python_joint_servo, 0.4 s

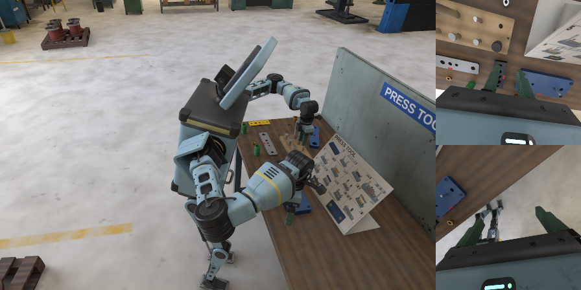R joints 132 73 -101 122 108 -101 50, 344 -350 318, 0 1 -100, 0 -100 -1, 110. L joints 102 57 -92 114 90 -88 79, 417 272 185, 1 0 -100, 38 -93 1, 35. Torso joints 505. Base. Camera 250 -1042 1087, -18 78 -60, 97 23 0
right.servo_j([2.295, 1.268, -1.758, 2.121, 1.879, -1.758, 0.868])
right.gripper.move(0.110)
left.servo_j([1.775, 0.991, -1.606, 1.984, 1.568, -1.541, 1.379])
left.gripper.move(0.035)
torso.move(0.505)
base.move(0.000, 0.000, 0.000)

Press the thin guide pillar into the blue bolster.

right.servo_j([2.288, 1.266, -1.763, 2.119, 1.876, -1.754, 0.867])
left.servo_j([1.806, 1.185, -1.591, 1.896, 1.597, -1.588, 1.097])
torso.move(0.506)
